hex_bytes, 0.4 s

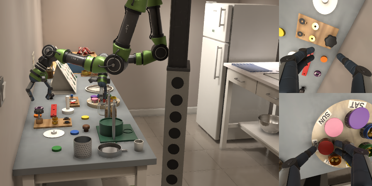R -206 617 1971, 0 100 0, 3 0 100, 46, tips 0 -32 145, 12 31 146, -12 31 146. L -497 523 1683, 2 100 1, -88 2 -47, 58, tips 0 39 145, 12 -36 147, -12 -37 147. Base. Camera 665, 1 28 96, 100 -3 0

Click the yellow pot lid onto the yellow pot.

8606CB63F8007FE8108B88007C57FF800838800800846800800800800800800800894800800800800800800800800800800800800
